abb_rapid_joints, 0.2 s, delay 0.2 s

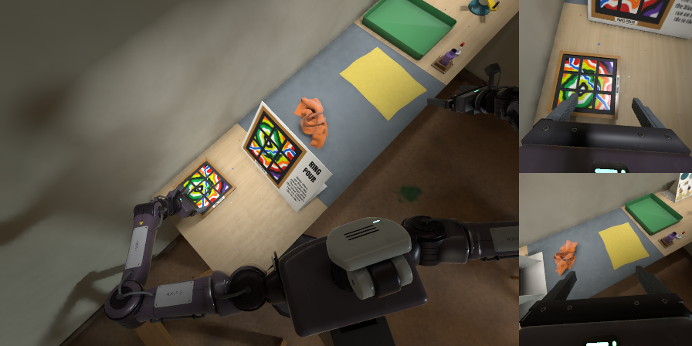R joints 46 112 -38 102 -51 19 -87, 485 -545 442, 68 6 -73, 11 -99 2, 110. L joints 94 88 -121 96 -43 22 -138, 436 407 141, 27 -45 -85, -86 -51 0, 100. Torso joints 878. Base. Camera 107 155 1251, 32 -3 -95, -24 -97 -5
T_ROB_R: MoveAbsJ [46.0,112.3,-38.5,101.7,-51.1,18.8,-86.5], vmax, fine, tool0;
T_ROB_R: g_MoveTo 110.0;
T_ROB_L: MoveAbsJ [94.3,88.0,-121.3,95.8,-42.6,21.8,-138.5], vmax, fine, tool0;
T_ROB_L: g_MoveTo 99.8;
Set_torso [877.6];
Set_base [0.0,0.0,0.0];

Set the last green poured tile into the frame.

Stop;
